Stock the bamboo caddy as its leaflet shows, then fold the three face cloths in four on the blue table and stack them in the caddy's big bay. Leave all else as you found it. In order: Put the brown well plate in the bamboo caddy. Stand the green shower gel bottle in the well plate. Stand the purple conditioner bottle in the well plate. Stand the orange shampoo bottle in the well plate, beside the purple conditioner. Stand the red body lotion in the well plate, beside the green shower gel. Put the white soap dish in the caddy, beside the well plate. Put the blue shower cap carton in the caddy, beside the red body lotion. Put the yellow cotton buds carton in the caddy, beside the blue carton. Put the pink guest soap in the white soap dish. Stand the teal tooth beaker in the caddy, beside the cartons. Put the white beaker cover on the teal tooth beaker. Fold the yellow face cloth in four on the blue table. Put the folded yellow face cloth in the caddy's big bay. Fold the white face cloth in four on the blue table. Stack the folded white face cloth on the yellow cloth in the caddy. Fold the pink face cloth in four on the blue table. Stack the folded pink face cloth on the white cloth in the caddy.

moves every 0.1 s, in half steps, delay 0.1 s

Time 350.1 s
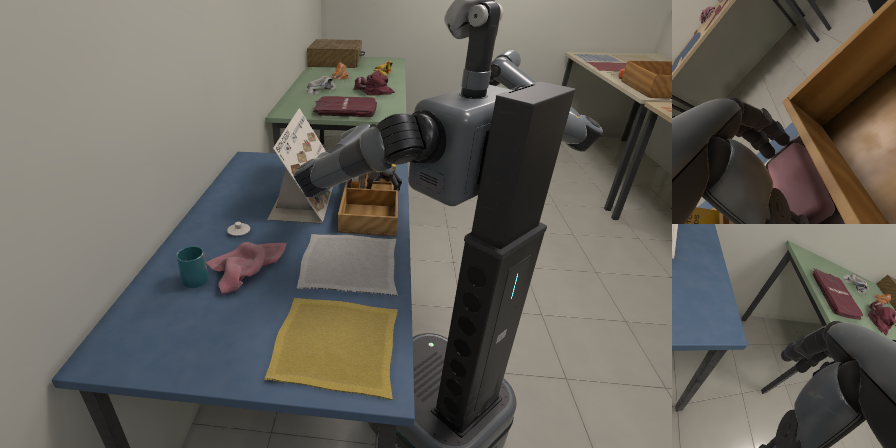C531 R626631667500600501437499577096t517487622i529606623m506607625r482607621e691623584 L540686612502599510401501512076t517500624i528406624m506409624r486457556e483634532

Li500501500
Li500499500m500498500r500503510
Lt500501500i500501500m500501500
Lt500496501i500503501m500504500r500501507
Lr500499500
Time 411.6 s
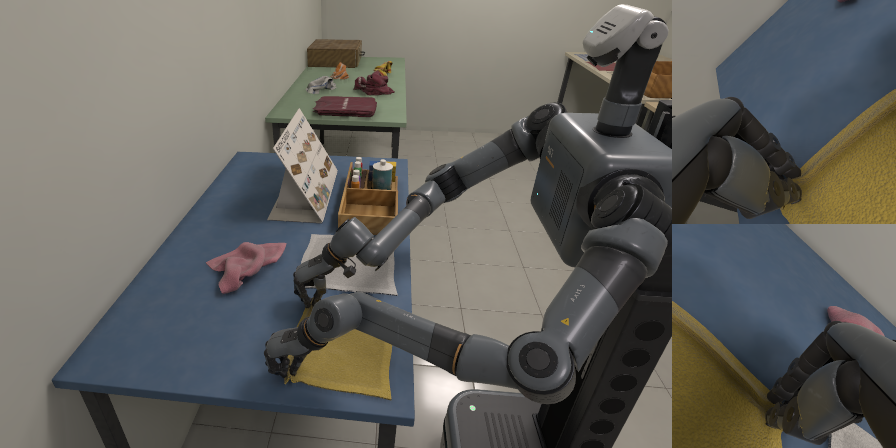C531 R481693471498600500400498505000t517535624i524552625m506549624r487540562e574638529 L472692415497600501598503479000t516464624i524448625m506448625r487460562e576637367

R500486502t504531487r500500497 L501486496r500500497
R500478502 L501480496
R502472502r500501498 L502474498r500499498
R505470503r500501498 L504468499
R509466503 L506466497r500499499
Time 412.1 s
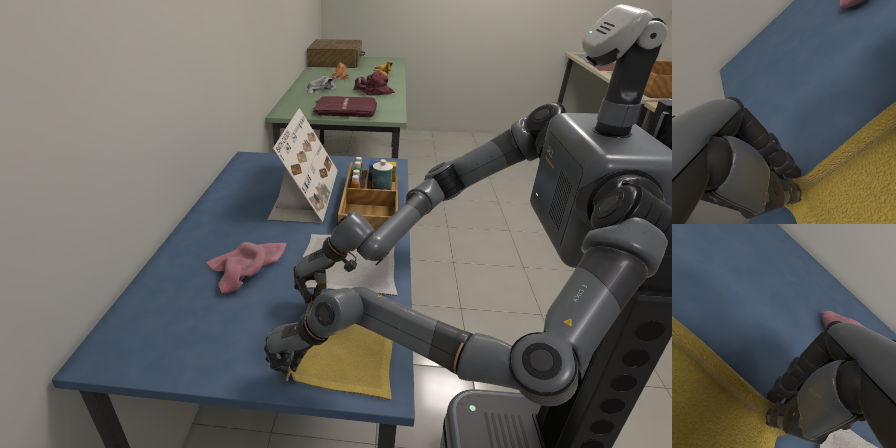C531 R481687471498600500400498505000t517535624i524552625m506549624r487541558e574637531 L473687414497600501598503479000t516464624i524448625m506449625r487459558e577635365

R512464500r500501499e494488515 L510464496r500499499
R514466498 L514464496r500499499
R514468500r500501499 L515466494r500499499
R512478500 L512478496
L506490497r500499500
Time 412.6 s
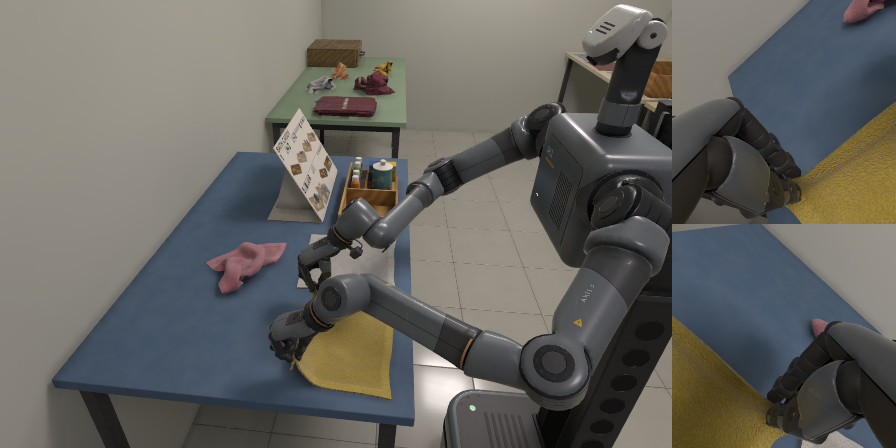C531 R484679470498600500400498505000t517535624i524552625m506549624r486542556e574635534 L476679414497600501598503479000t516464624i524448625m506449625r486458556e578633362

hold
hold
R508490499 L506488497
R516478497 L515478495
R524472498 L523472492
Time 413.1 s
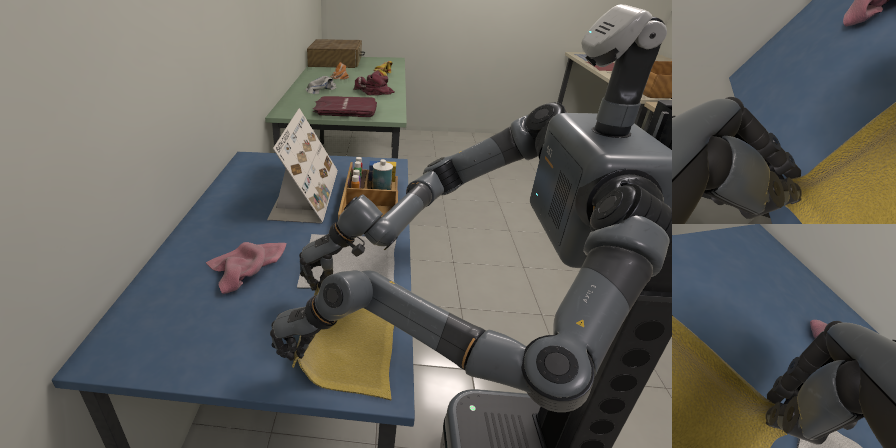C531 R486677470498600500400498505000t517535624i524552625m506549624r486543556e574635534 L477677414497600501598503479000t516464624i524448625m506449625r486457557e579632361

R528472498 L529472491
R534472495 L533472491
R538474494 L537474490
R543478493 L541476489
R545482493 L542480487
